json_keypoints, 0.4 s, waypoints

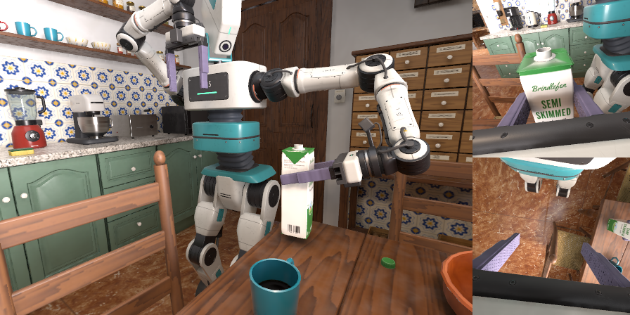R 300 57 423, 0 0 -100, 0 100 0, 128. L 284 401 173, 10 -96 -26, -99 -11 1, 67. Camera 855 641 338, -80 -57 -19, -58 81 -2
{"right": {"points": [299.6, 57.3, 542.5, 299.5, -16.6, 422.5, 299.6, 131.4, 422.6]}, "left": {"points": [271.7, 516.5, 204.3, 240.8, 396.7, 173.1, 326.9, 406.0, 172.5]}}

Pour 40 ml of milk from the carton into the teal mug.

{"right": {"points": [299.3, 57.0, 542.6, 299.2, -16.9, 422.5, 299.3, 131.1, 422.7]}, "left": {"points": [284.8, 507.6, 246.1, 294.6, 385.6, 215.1, 366.2, 417.7, 210.9]}}
